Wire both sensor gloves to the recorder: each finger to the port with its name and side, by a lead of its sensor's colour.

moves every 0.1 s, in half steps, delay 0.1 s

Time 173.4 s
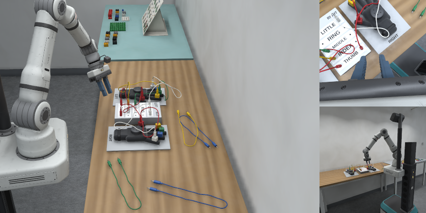C530 R440720647534588468449489415027e398603606

R524496375492516553500
R523502380501520555500
R522502386509522555500
R522500394519526553500
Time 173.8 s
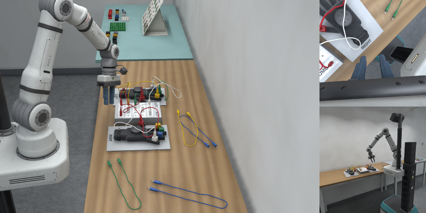C530 R445719621493593464448466422027e407598592

R521498398528528549500
R523498406536532541500
R526498410543534533500
R528496411547536524500
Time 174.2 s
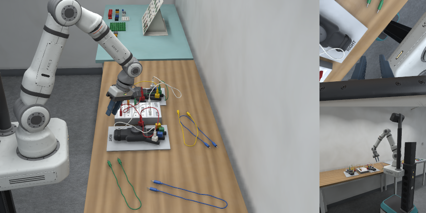C530 R449718600456590493443466426027e418597577

R531498413547540518500
R535502412547542509500
R537510411548544503500
R537528413546544502500
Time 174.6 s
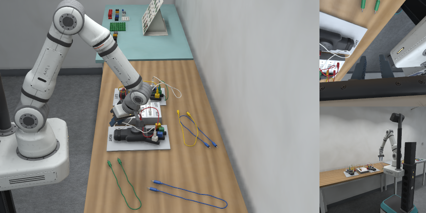C530 R456719581452579539424485437027e426598559

R537550420542542503500
R529580438536534504500
R519600459528524504500
R510602479515512503500
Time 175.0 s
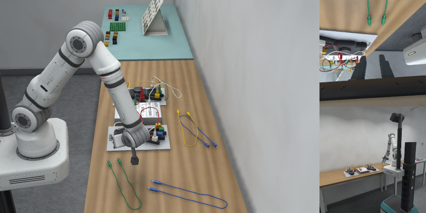C530 R462731566466560572409499458027e441609538

R503590493
R498566499498500500500
R498544500
R500522500
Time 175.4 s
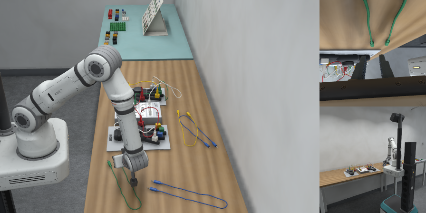C530 R462749564468557576408500461027e456625529

hold
R500500500
hold
R499502502
R493510514
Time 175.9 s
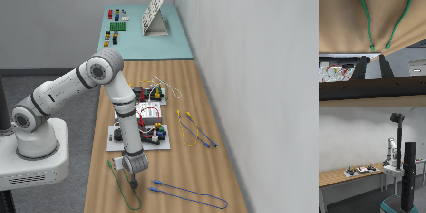C530 R463750564468557576408500461027e457627528

R486518528
R484524539
R482528539
R486526530
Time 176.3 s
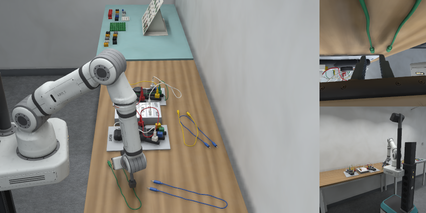C530 R460754570468557576408500461027e460629531

R492522518
R496516509
R499510502500500500472
R500504500
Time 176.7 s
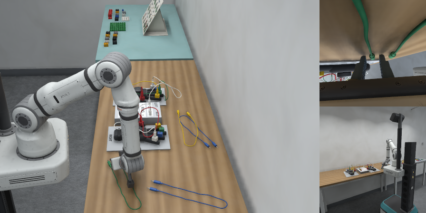C530 R458759574468557576408500461027e463633534

hold
hold
hold
hold
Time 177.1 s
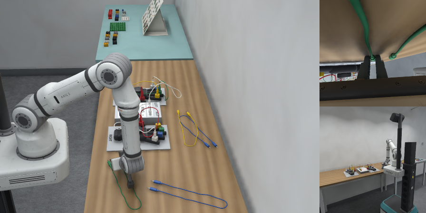C530 R458759574468557576408500461011e464634534

hold
hold
R498480500
R500454500
R500426500
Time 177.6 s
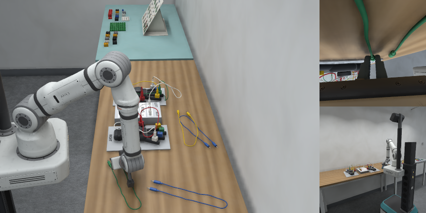C530 R458757574468557576408500461010e463632534

R500406502
R504390507498498500500
R508382515492496502500
R519388530477488507500
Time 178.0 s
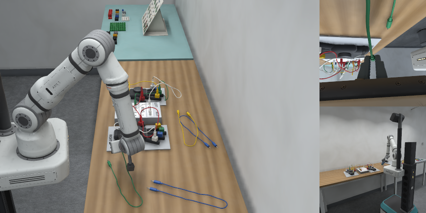C530 R459736575468559574408499461010e450616538

R531404544463482511500
R544430557452480515500
R550452564447484519500
R555470567441492518500
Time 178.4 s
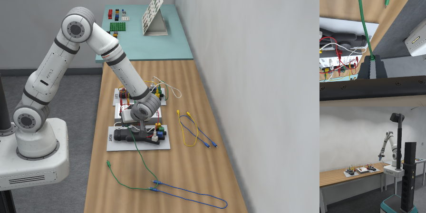C530 R467717585453574549415478453010e435603553

R555482567435500511500
R554488563433508503500
R553490561433512495500
R555490559435518486500
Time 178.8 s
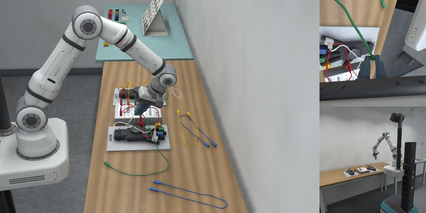C530 R479713598448585511417452471010e438606570

R555490559438522480500
R555492561440526473500
R558500562443528468500
R558518562449530465500
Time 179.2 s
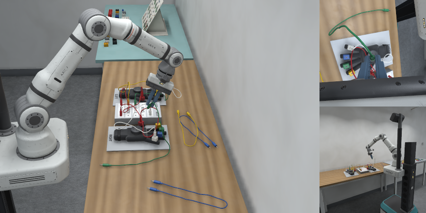C530 R491711611461589477408461507010e442613585

R554536557452530462500
R545564545453528466500
R533588533459524473500
R519596518476514483500
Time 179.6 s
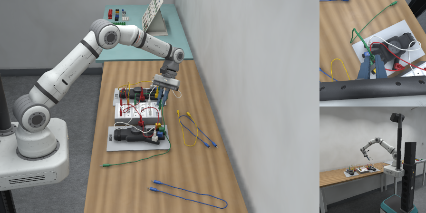C530 R502721622475584452407493535010e448627601

R505586505492506494500
R500564498
R500544498
R500522500
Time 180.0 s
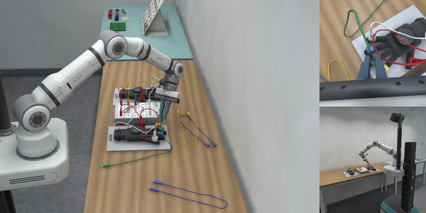C530 R504738624477581447408500540010e453641608

hold
hold
hold
R500500500
R498504500
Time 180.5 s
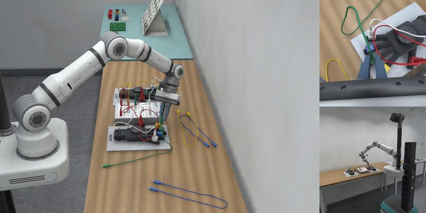C530 R504739624477582447408500540010e454642608

R498508500
R498510500
R500510500
R500512500
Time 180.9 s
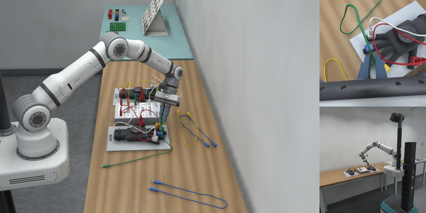C530 R504741624477582447408500540010e454643609

R500512500
R500510500
R500510500
R500512500
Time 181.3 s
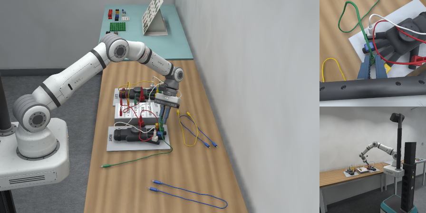C530 R504743624477582447408500540010e455644609

R500514500
R500514500
R500516500
R500518500
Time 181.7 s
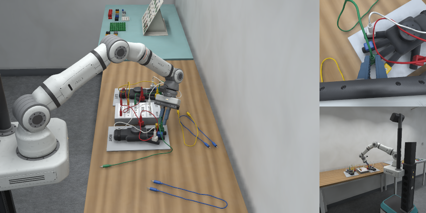C530 R504745624477581447408500540010e455646610

R500520500
R500520500
R500524500
R500530500
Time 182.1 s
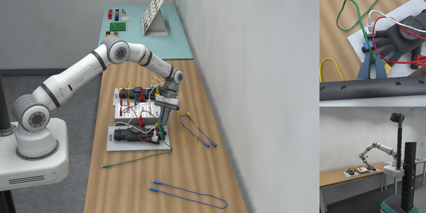C530 R504746624477581446408500540010e456647610

R502500501500500500500
R500494500502500500500
R500494500
hold
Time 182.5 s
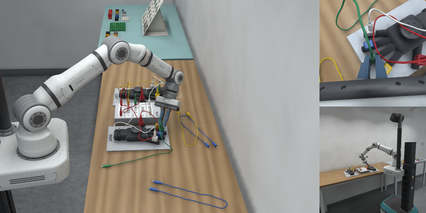C530 R504747624477581447408500540010e455647610

hold
hold
R500502498
R498508499
R500510498
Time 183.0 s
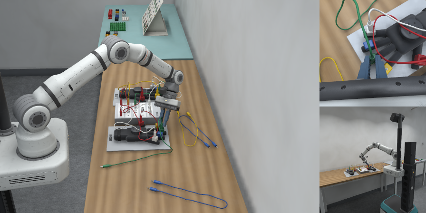C530 R504747624477582447408500540010e455647610

R500510498500500500518
hold
hold
hold
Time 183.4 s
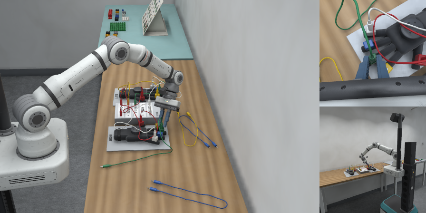C530 R504748624477581446408500540020e456647610

R498500500
hold
R500498502
R505482511
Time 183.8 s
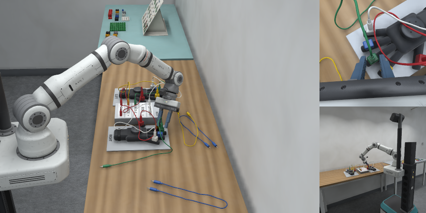C530 R504748624477581447408500540028e456647610

R510462524
R515440540
R517424547502496501500
R515408548509486504500
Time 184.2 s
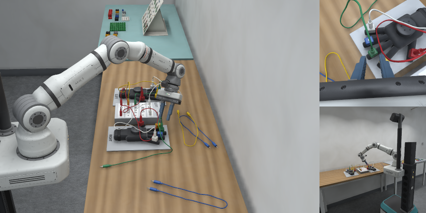C530 R507739630477582447408500540028e455647611

R507402537515474511500
R485412499518462523500
R464436461516454533500
R450462436516452541500
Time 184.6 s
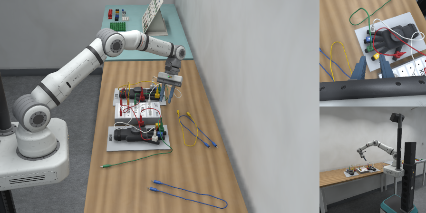C530 R506720634479585451403486518028e451639610

R446482428515452548500
R448494426516452550500
R450498427520452549500
R451498429524454548500
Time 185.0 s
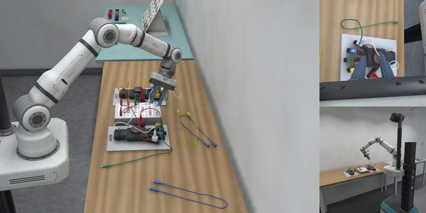C530 R494716619467581452414453480028e446626601

R451500431526454547500
R451500433529454545500
R451500433533456544500
R451498431535458545500
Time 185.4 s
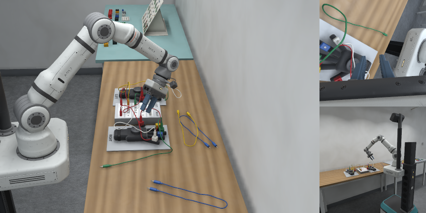C530 R484716605456578456446437443028e444619593

R451498431537458545500
R449500430541460542500
R448500428544464539500
R448508426544468539500
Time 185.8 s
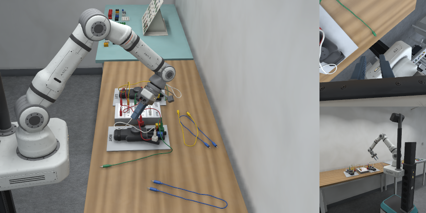C530 R472716589444574463487448416028e442613584

R446518426545470541500
R449538432545474541500
R455558439545480541500
R467584454535484535500
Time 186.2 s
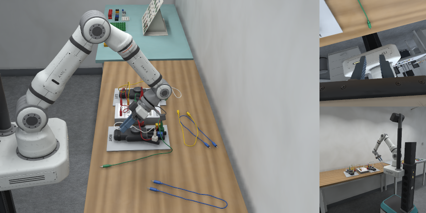C530 R461722574429566475516480403028e444611574

R477600471525488527500
R487598487514494515500
R495584495
R500562498
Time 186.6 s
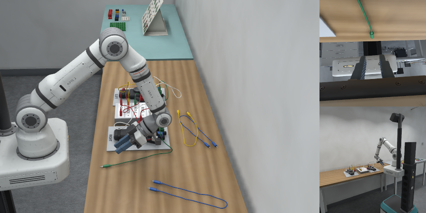C530 R456742569420556480524500403028e459626572

R500542500
R500522500
hold
hold
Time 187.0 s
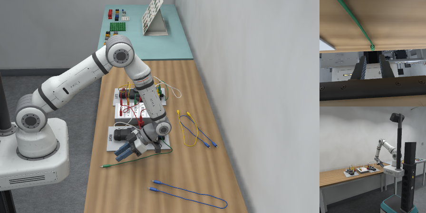C530 R456750569420557480524500403028e464633573

hold
R485510495
R469520491
R458526487500502500500
R458526487
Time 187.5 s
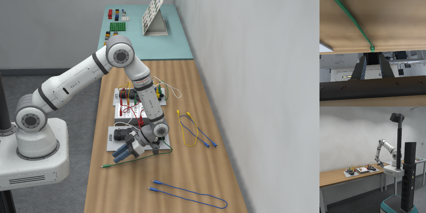C530 R453752568420557480524500403028e464633573

R467526491
R480522494
R491516498
R496510499500500500472
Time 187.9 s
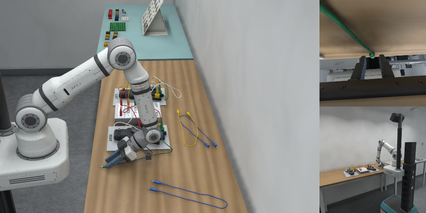C530 R446758566420557480524500403028e466636572

hold
hold
hold
hold
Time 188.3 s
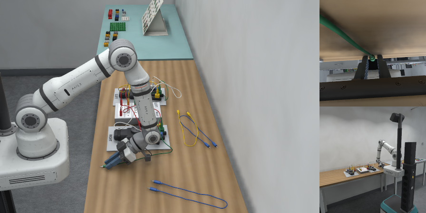C530 R446759566420557480524500403015e466637572

hold
hold
hold
R500480500
R500454500
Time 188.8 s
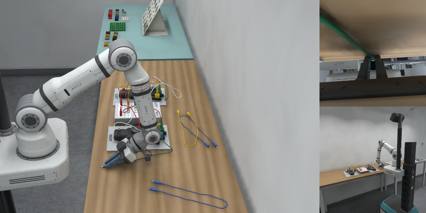C530 R446759566420557480524500403010e466637572

R498426500
R500406500
R501390506497502497500
R504384516492502492500
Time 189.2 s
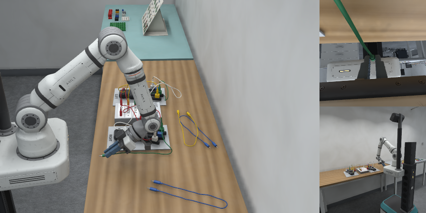C530 R446742566421558481523499403010e458625571

R508392533478506478500
R516408552465510465500
R522432569459512458500
R525452582457516459500
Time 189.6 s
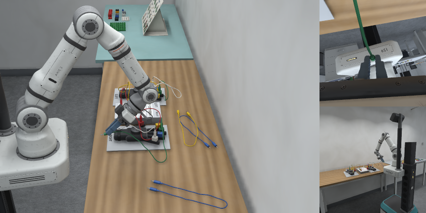C530 R449720575432568472516477404010e438607573

R527470588455522459500
R525482591457526459500
R525490589461530456500
R524492587462534453500
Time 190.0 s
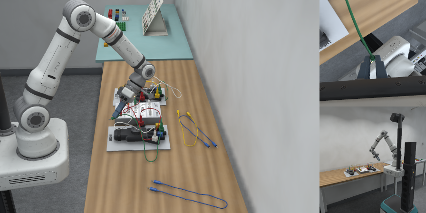C530 R455714594449575458489446417010e429604583

R524492585466538452500
R524492585470540452500
R524492583474542451500
R522494583476544452500
